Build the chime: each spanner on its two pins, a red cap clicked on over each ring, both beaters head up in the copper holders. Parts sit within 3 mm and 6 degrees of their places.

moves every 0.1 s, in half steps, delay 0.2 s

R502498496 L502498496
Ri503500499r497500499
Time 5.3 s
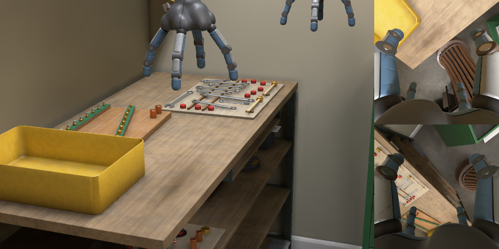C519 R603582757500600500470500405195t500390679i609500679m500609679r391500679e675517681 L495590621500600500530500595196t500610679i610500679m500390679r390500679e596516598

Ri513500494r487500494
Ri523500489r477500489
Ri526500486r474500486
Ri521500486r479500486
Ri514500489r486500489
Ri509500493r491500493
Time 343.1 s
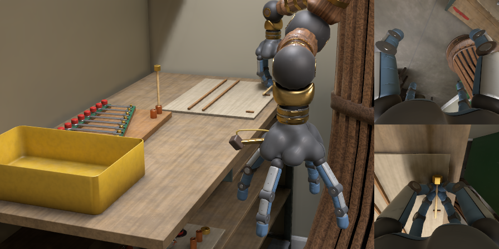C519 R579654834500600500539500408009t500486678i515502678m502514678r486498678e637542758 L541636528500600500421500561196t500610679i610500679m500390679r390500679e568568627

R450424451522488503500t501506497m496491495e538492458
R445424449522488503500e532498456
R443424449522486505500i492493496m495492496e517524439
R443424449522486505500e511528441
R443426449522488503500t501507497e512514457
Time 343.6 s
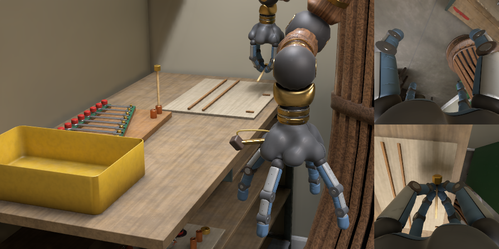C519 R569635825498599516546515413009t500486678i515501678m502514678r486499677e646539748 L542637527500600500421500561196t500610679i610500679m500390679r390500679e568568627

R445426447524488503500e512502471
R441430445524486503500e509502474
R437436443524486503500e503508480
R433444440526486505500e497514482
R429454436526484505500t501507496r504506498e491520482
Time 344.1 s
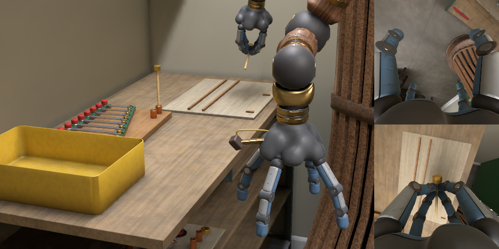C519 R552614812491592537556536425009t500486679i515501678m502515678r486499677e650543736 L541637528500600500421500561196t500610679i610500679m500390679r390500679e568568627

R425464432528484503500e485524483
R423474432530484504500e479530485
R424484430530482506500e477532487
R422490428530482506500t501507496m494491495e470534490
R422496430530484506500t501507496e464536496
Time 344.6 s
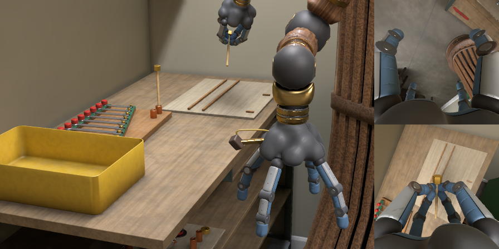C519 R532602795481579558563555446009t500486679i515502678m502515678r486499678e647549731 L541636527500600500421500561196t500610679i610500679m500390679r390500679e568568627

R422500430528484505500t501507496e458540500
R424502430528484503500t501507496e454540502
R423502432530484504500t501507496e448540501
R421502432530484506500t501507496e446540501
R422502430530482506500t501507496i493493496
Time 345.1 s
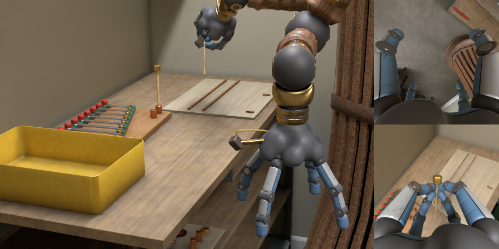C519 R509600776468559574567569474009t500486679i515502678m502515678r486499678e636560730 L541637527500600500421500561196t500610679i610500679m500390679r390500679e568568627

R423500432530482506500t501507496
R425502434528484505500t501507496
R429504436528484505500t501507496
R435506441530482504500t501507496
R441510447530482504500t501507496
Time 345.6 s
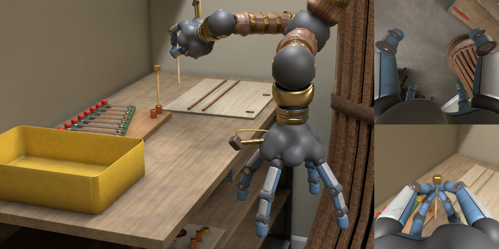C519 R486600757454536581566575505009t500486679i515502678m502515678r486499678e619571730 L541637527500600500421500561196t500610679i610500679m500390679r390500679e568568627

R448516453530484506500t501507496m494491495
R458534462528484505500t501507496
R470550470524484503500t501507496
R487552485520488503500t501507496
R498546496514490503500t501507496r505506497
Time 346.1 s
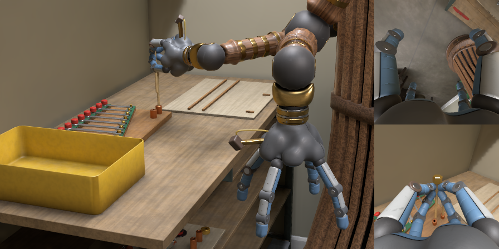C519 R469605743440510580560572535009t500486678i515502678m501515678r486499678e605578728 L541637527500600500421500561196t500610679i610500679m500390679r390500679e568568627

R504534500t501507496
R504522502t501507496
R504510500t501507496
Rt501507496
hold
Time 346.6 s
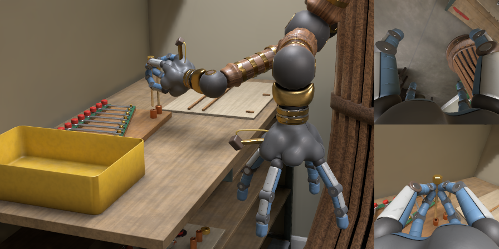C519 R467616741435500576555568547009t500486678i515502678m501515678r486499678e602579729 L541637528500600500421500561196t500610679i610500679m500390679r390500679e568568627

R502498500
hold
hold
hold
R504496500
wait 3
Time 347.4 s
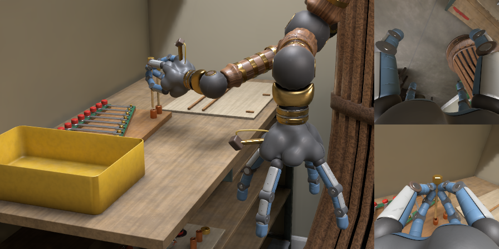C519 R467616742435501576556569547009t500486678i515502678m501515678r486499678e602579729 L541637527500600500421500561196t500610679i610500679m500390679r390500679e568568627

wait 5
R502500498502500500500
R502506498
R502508498502500500500
R502506500
R504506500
R504508498
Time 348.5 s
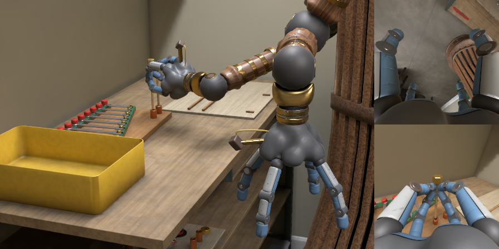C519 R467618741435500576556568548009t500486678i515502678m501515678r486499678e601579728 L541637527500600500421500561196t500610679i610500679m500390679r390500679e568568627

R502508498
R502508500
R502510500
R502510498
R502508498
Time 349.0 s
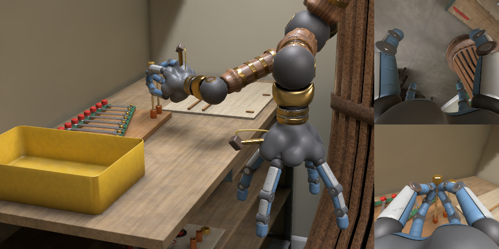C519 R467620742435500576556568548009t500486678i515502678m501515678r486499678e601579728 L541637527500600500421500561196t500610679i610500679m500390679r390500679e568568627

R502508500
R502510500
R504510500
R504508498
R502508498
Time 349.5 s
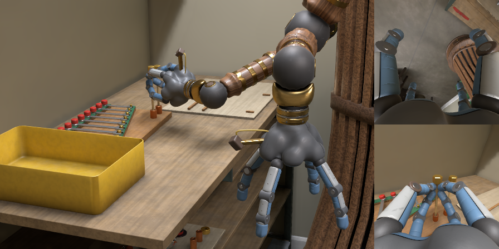C519 R467624741435500576556568548009t500486678i515502678m501515678r486499678e599580727 L541637527500600500421500561196t500610679i610500679m500390679r390500679e568568627

R502508500
R502506500
hold
hold
R504500500t501506496i493496496m496492495r504504498
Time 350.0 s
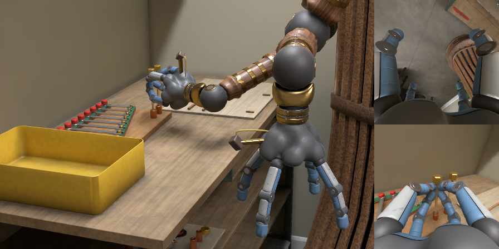C519 R467626741435500576556568548009t500486679i516501678m502514678r486499677e599580727 L541637527500600500421500561196t500610679i610500679m500390679r390500679e568568627

R504498500t500503498i497498498m498497498r502502499
R502498500t500499500i501500500m500501500r499500500
Rm500501500
R502500500t500498500i502499500m499502500r498501500
R504502500t500498500i502499500m499502500r497501500
R504504498t500495500i505499500m499505500r495501500
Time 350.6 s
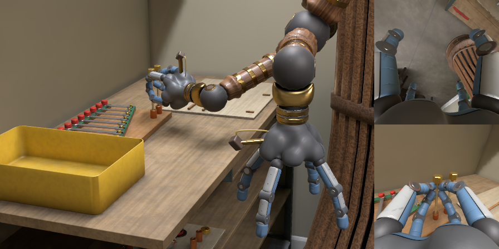C519 R467626741435500576556568548012t500484679i517502678m503516678r485498678e599580727 L541637527500600500421500561196t500610679i610500679m500390679r390500679e568568627

R502504498t500492500i508499500m499508501r490501501
Rr492501501
Ri504499501m499505501r495501501
hold
Rm499501500
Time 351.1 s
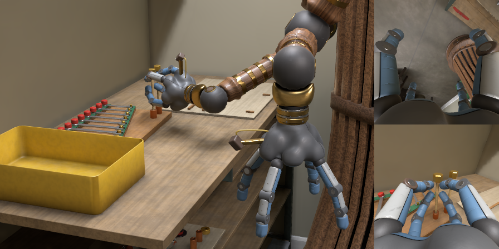C519 R467627741435500576556568548027t500476679i524501678m501523679r477499678e598580726 L541637527500600500421500561196t500610679i610500679m500390679r390500679e568568627

R506498496t500497500i502500500m499503500r497500500
R517494483t500492500i508500500m499509500r491500500
R530492468t500488500i511500500m500512500r488500500
R540488456t500491500
R543482452
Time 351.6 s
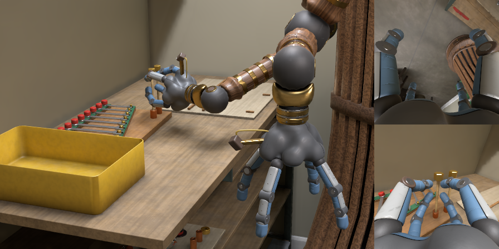C519 R469627740435500576556568548036t500472679i528500679m500528679r473500678e599580727 L541637527500600500421500561196t500610679i610500679m500390679r390500679e568568627

R543472450
R543464450
R540460456
R534462464
R523472473
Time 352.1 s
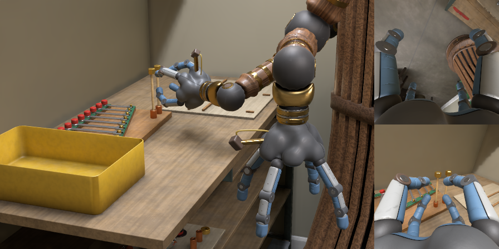C519 R480621727434501576556568548055t500463679i537500679m500537679r463500678e604578728 L541637527500600500421500561196t500610679i610500679m500390679r390500679e568568627

R515482483
R508490492
R504496498
hold
hold
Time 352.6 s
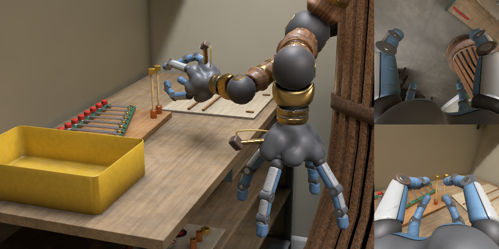C519 R485614720435500576556568548055t500463679i537500679m500537679r463500678e607577729 L541637527500600500421500561196t500610679i610500679m500390679r390500679e568568627

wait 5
R502492500494498492500t500505500i494500500m500495500r504500500
R502488500487496481500
R504484502483494477500t500505500i494500500m500495500
R504480502481492473500t500505500i496500500m500495500r504500500
R502480502479490471500r504500500
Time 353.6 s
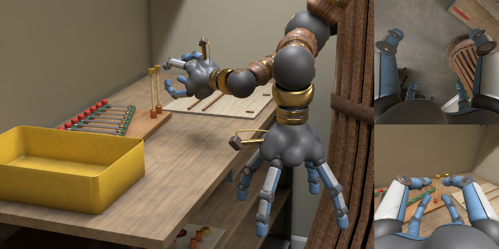C519 R485613721434508575560566546048t500466679i533500679m500534679r466500679e609576730 L541637527500600500421500561196t500610679i610500679m500390679r390500679e568568627

R500482502479490473500t500499500m500499499r501500500
R500482504479492473500t500503499i494500498m500494498r504500499
R498482504479492473500t500501500i499500499m500499500r502500500
R498484504479492471500
R498486508479492471500i502500501
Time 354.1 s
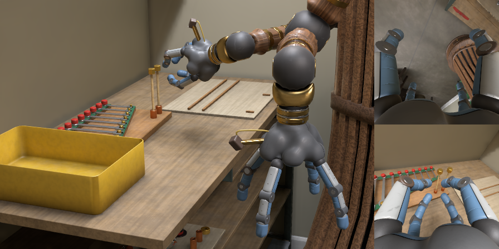C519 R485610721435539565573556539039t500470679i528500679m500529678r469500678e616571735 L541637527500600500421500561196t500610679i610500679m500390679r390500679e568568627

R498486508479492473500e483502517
R496486508479492473500e466506530
R491486512481492475500e461508526
R489484515483492477500e450506537
R487486517483494477500e435498561
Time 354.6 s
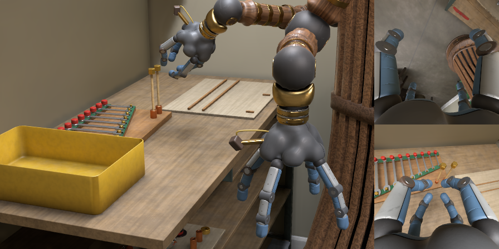C519 R484607722445567549583542536037t500471679i529500679m500528679r471500678e613571738 L541637527500600501421500561196t500610679i610500679m500390679r390500679e568568627

R485488519483494477500e426490572
R483492523485494479500e428486572
R479494527483494477500e424480572
R474494533481494475500e420470576
R472494535481492473500e420460578
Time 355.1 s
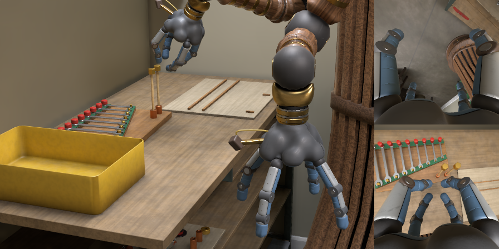C519 R480605727459585534589529536037t500471679i529500679m500528679r471500678e596569754 L541637528500600500421500561196t500610679i610500679m500390679r390500679e568568627

R472496537479492473500e420452578
R470496536479492473500e422442578
R470496536479492473500e422430580
R474496533481492475500e428422576
R478496529483494479500e436418569
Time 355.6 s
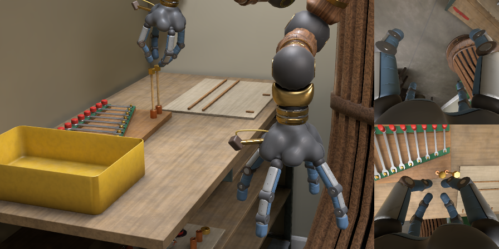C519 R472605736481597515591511539037t500471679i528500679m500528679r471500678e574558776 L541637528500600500421500561196t500610679i610500679m500390679r390500679e568568627

R485496521487496485500e451428552
R491496514490498491500e468446534
R498498506494498496500e483468519
hold
hold
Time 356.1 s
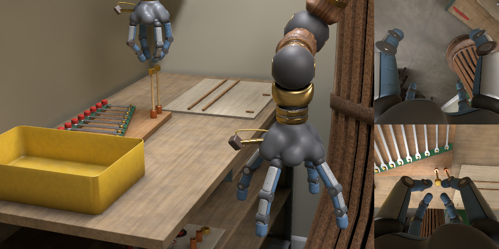C519 R466604743499600501590500543037t500471679i528500679m500528679r471500678e558538792 L541637528500600500421500561196t500610679i610500679m500390679r390500679e568568627

hold
hold
hold
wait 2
R504512500
R504528498e496500500
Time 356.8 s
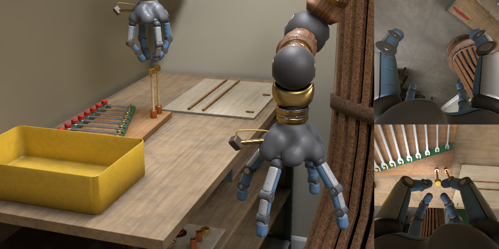C519 R466605743500600500590500544037t500471679i529500679m500528679r471500678e558537793 L541637527500600500421500561196t500610679i610500679m500390679r390500679e568568627

R504534498e496496502
R502532500e496498500
R504528500e496502498
R504520498e498502500
R504510498
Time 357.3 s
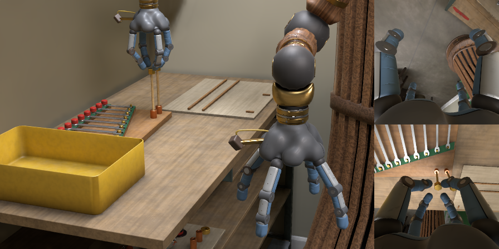C519 R466612743500600500590500544037t500471679i529500679m500528679r471500678e558536793 L541637527500600500421500561196t500610679i610500679m500390679r390500679e568568627

hold
hold
hold
Rt500505500i494500500m500495500r504500500
hold
Rt500505500m500495500r504500500
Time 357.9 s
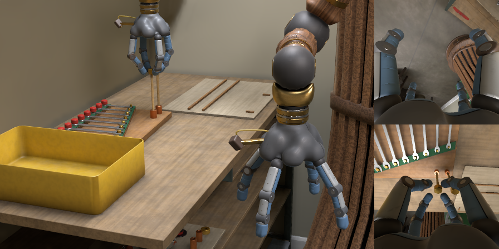C519 R467615743500600500590500544037t500471679i528500679m500528679r471500678e558537793 L541637527500600500421500561196t500610679i610500679m500390679r390500679e568568627

Rt500501499i497500498m500498499r501500499
Rt500504498i493500497m500494497r506500498
Rt500501500i499500500m500499500r500501500
Rt500503500i496500499m500496499r504500499
Rt500502500i497500499m500497499r503500499
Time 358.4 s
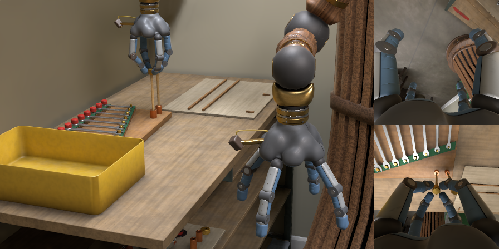C519 R467615743500600500590500544025t500477678i521500678m500522678r476500678e558537793 L541637527500600500421500561196t500610679i610500679m500390679r390500679e568568627

Rt500499501i503500501m500502501r500500501
hold
Rt500498501i504500502r499500502
Ri502500501r500500501
hold
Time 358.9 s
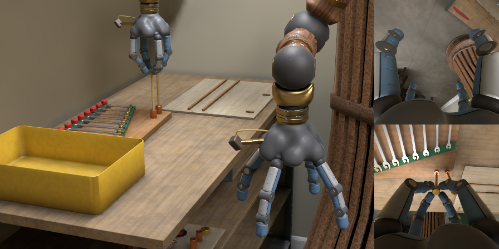C519 R467615743500600500590500544024t500478679i521500678m500522678r478500678e558537793 L541637527500600500421500561196t500610679i610500679m500390679r390500679e568568627

hold
hold
hold
hold
hold
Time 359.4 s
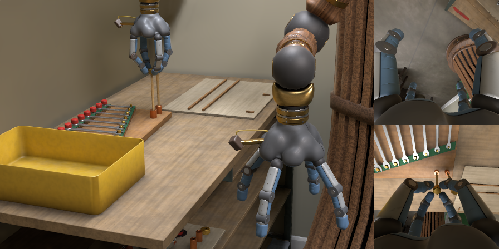C519 R467615743500600500590500544025t500478679i523500679m500523679r477500679e558537793 L541637527500600500421500561196t500610679i610500679m500390679r390500679e568568627

hold
hold
hold
hold
Rt500496500i503500500m500503500r497500500
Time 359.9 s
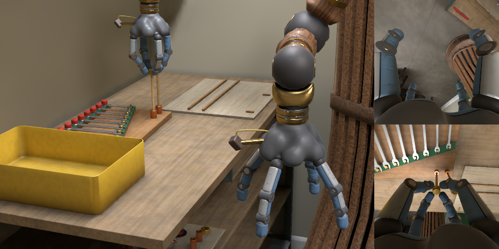C519 R467615743500600500590500544025t500478679i523500679m500523679r477500679e558537793 L541637527500600500421500561196t500610679i610500679m500390679r390500679e568568627

Rt500494500i506500500m500506500r494500500
hold
hold
hold
hold
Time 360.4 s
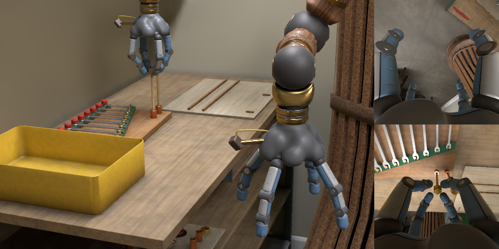C519 R467615743500600500590500544035t500472679i527500679m500527679r473500679e558537793 L541637527500600500421500561196t500610679i610500679m500390679r390500679e568568627

hold
hold
hold
hold
R502494498
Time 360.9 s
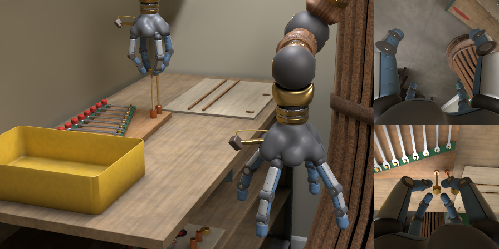C519 R467615743500600500590500544037t500472679i529500679m500528679r472500679e558537793 L541637527500600500421500561196t500610679i610500679m500390679r390500679e568568627

R502478498
R502464498
R502458498
R502460498
R502468500
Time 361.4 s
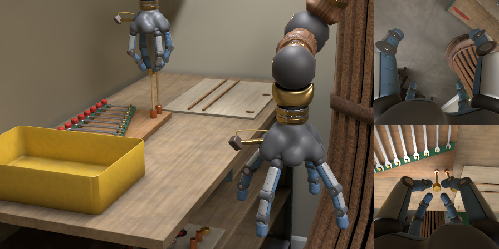C519 R466611743500600500590500544037t500472679i529500679m500528679r472500679e558535794 L541637527500600500421500561196t500610679i610500679m500390679r390500679e568568627

R502478498
R502488498
hold
hold
hold
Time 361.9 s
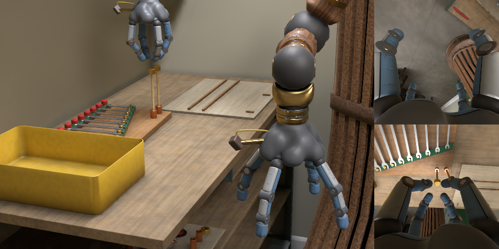C519 R466604743500600500590500544037t500472679i529500679m500528679r472500679e556532795 L541637527500600500421500561196t500610679i610500679m500390679r390500679e568568627

hold
hold
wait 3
R506494498
R514480493t500494500i505500500m500506500r494500500
R525464487t500491500i509500500m500509500r491500500
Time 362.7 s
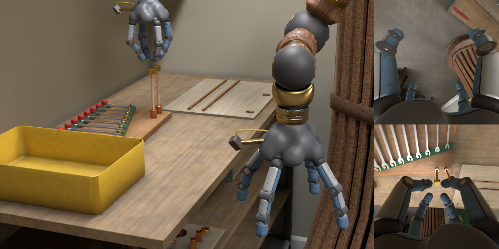C519 R466604743500600500590500544037t500472679i529500679m500528679r472500679e556532795 L541637527500600500421500561196t500610679i610500679m500390679r390500679e568568627

R533448480e508492504
R535442478
R533448480500500498500
R529458483
R521470487
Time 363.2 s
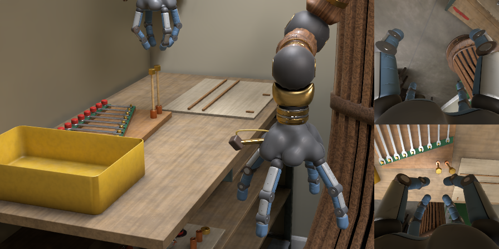C519 R473592738499600500590500544054t500463679i537500679m500537679r463500679e559530797 L541637527500600500421500561196t500610679i610500679m500390679r390500679e568568627

R515480491
hold
R504496498
hold
hold
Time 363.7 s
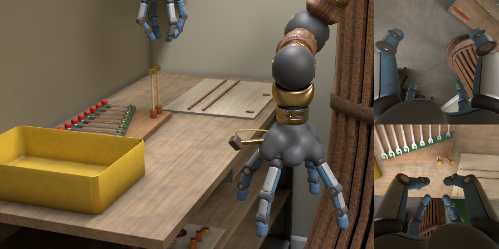C519 R477586736500600500590500544055t500463679i538500679m500537679r463500679e560528798 L541637527500600500421500561196t500610679i610500679m500390679r390500679e568568627

hold
hold
hold
hold
hold
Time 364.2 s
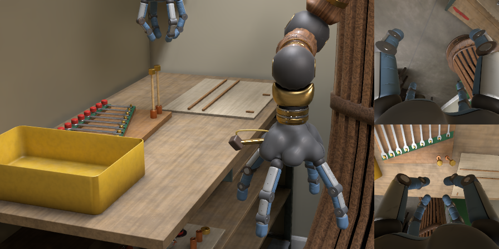C519 R477586736500600500590499544055t500463679i538500679m500537679r463500679e559528798 L541637527500600500421500561196t500610679i610500679m500390679r390500679e568568627

hold
hold
hold
hold
hold
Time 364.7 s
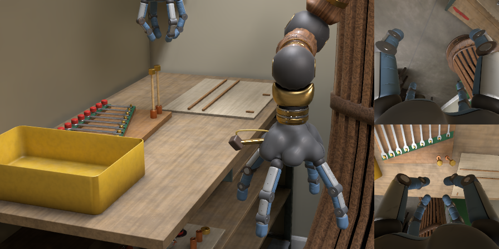C519 R477586736501600500590499544055t500463679i538500679m500537679r463500679e559528798 L541637527500600500421500561196t500610679i610500679m500390679r390500679e568568627

done
